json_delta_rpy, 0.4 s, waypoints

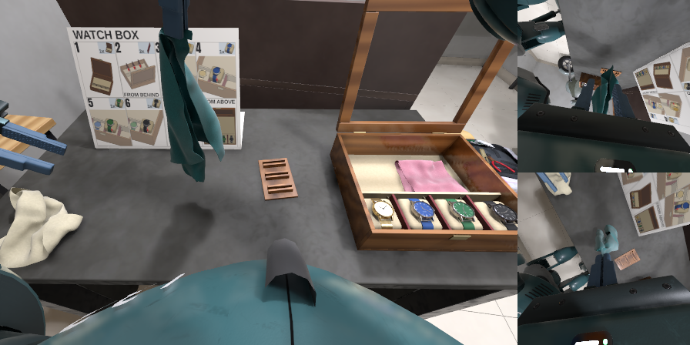R 392 132 357, 3 23 -97, 99 -12 0, 2. L 321 363 188, 16 -75 -64, 98 21 1, 34. Base. Head 6 49. Camera 107 8 433, 66 7 -75, 10 -100 0

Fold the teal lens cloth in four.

{"right": {"position": {"x": 0.5, "y": 0.1, "z": 0.4}, "rotation": {"roll": 0.2, "pitch": 0.1, "yaw": -0.8}, "grip": 0.01}, "left": {"rotation": {"roll": -0.2, "pitch": 0.0, "yaw": 0.1}}, "base": {"forward": 0.0, "left": -0.3, "turn_left": 0.0}, "head": {"pan": 0.1, "tilt": 0.0}}
